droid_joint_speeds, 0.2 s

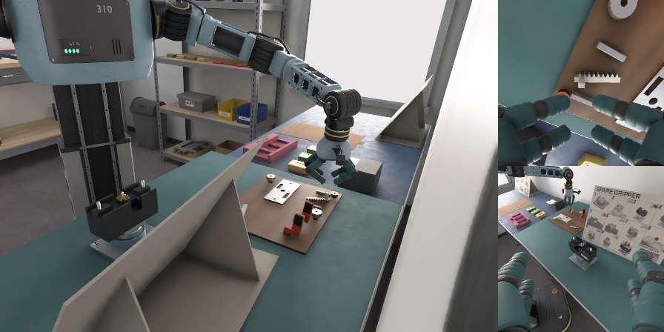R joints -32 50 59 127 -53 90 -137, 325 -301 352, 30 83 -48, 93 -37 -6, 112, tips 19 -66 131, 19 66 131, -19 66 131, -19 -66 131. L joints 59 54 -69 59 -106 81 -123, 512 465 55, -7 5 -100, -60 -80 0, 20, tips 19 18 109, 19 -18 109, -19 -18 109, -19 18 109. Torso joints 797. Base. Camera 1032 -160 460, -74 52 -42, 56 83 4

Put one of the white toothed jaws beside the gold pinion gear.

[0.00, 0.00, 0.00, 0.00, 0.00, 0.00, 0.00, 0.00, 0.000, 0.000, 0.000, 0.000, 0.000, 0.000, 0.000, 0.000, 0.000, 0.000, 0.000, 0.000, -0.08, -0.09, -0.02, -0.14, -0.01, -0.13, -0.04, 0.82, 0.000, 0.000, 0.000, 0.000, 0.000, 0.000, 0.000, 0.000, 0.000, 0.000, 0.000, 0.000, 0.000, 0.000, 0.000, 0.00]
